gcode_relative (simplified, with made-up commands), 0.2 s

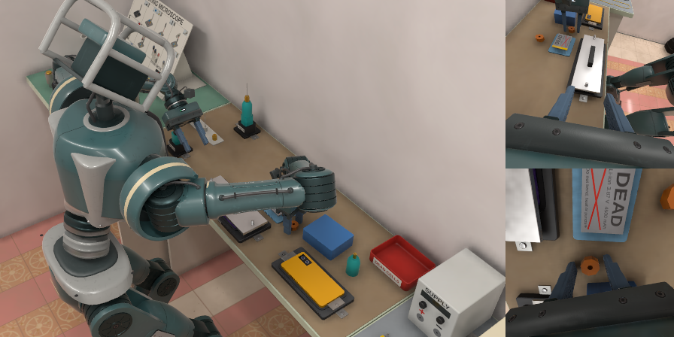R 451 -168 17, 1 0 -100, 96 28 0, 46. L 344 177 132, 0 -79 -62, -100 1 0, 50. Base. Camera -321 -1067 1203, 44 63 -64, 82 -57 0

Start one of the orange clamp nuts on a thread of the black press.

T1 G91 G1 X0.1 Y0.0 Z0.3 A0.0 B0.0 C0.2 S45.6
